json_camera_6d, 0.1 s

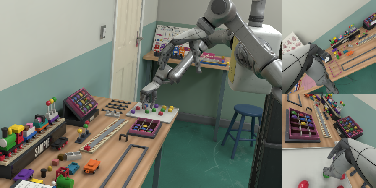R 40 74 2403, -9 96 28, -85 7 -52, 18, tips 15 27 134, 16 75 136, 7 47 80, -11 43 71. L 134 -90 1387, -8 96 28, 99 12 -11, 104, tips 9 10 133, 25 -112 135, 6 -113 135, -11 -113 131. Base. Camera 802, 8 -96 -28
{"right": {"position": [0.040, 0.074, 2.403], "rotation": [0.517, 0.282, -0.808, -0.852, 0.075, -0.518], "gripper": 0.018, "thumb": [0.015, 0.027, 0.134], "index": [0.016, 0.075, 0.136], "middle": [0.007, 0.047, 0.080], "ring": [-0.011, 0.043, 0.071]}, "left": {"position": [0.134, -0.090, 1.387], "rotation": [0.135, -0.272, 0.953, 0.987, 0.117, -0.106], "gripper": 0.104, "thumb": [0.009, 0.010, 0.133], "index": [0.025, -0.112, 0.135], "middle": [0.006, -0.113, 0.135], "ring": [-0.011, -0.113, 0.131]}, "base": [0.000, 0.000, 0.000]}

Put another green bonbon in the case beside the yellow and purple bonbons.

{"right": {"position": [0.041, 0.068, 2.431], "rotation": [0.514, 0.283, -0.810, -0.854, 0.077, -0.515], "gripper": 0.018, "thumb": [0.014, 0.026, 0.134], "index": [0.016, 0.074, 0.136], "middle": [0.007, 0.047, 0.080], "ring": [-0.011, 0.043, 0.071]}, "left": {"position": [0.134, -0.090, 1.387], "rotation": [0.135, -0.272, 0.953, 0.987, 0.118, -0.106], "gripper": 0.104, "thumb": [0.009, 0.010, 0.133], "index": [0.025, -0.112, 0.135], "middle": [0.006, -0.113, 0.135], "ring": [-0.011, -0.113, 0.131]}, "base": [0.000, 0.000, 0.000]}
